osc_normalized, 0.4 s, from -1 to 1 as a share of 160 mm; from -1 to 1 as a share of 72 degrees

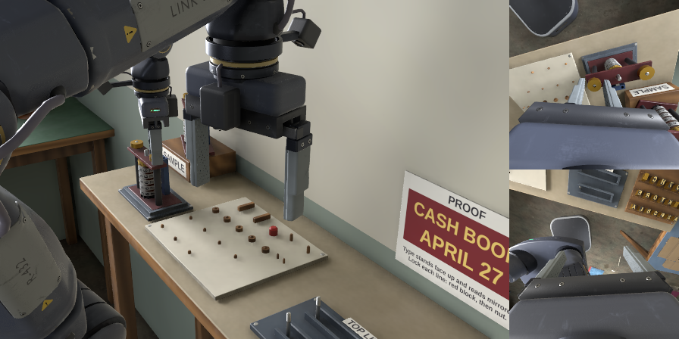R 231 -306 300, 0 0 -100, 0 -100 0, 110. L 541 165 115, 0 0 -100, 61 79 0, 34. Camera -198 -657 567, 72 56 -41, 62 -79 0

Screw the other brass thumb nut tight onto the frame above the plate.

[0.000, 0.000, 0.000, 0.000, 0.000, 0.000, -1.00, 0.000, -0.001, -0.002, 0.000, 0.000, 0.000, 0.99]
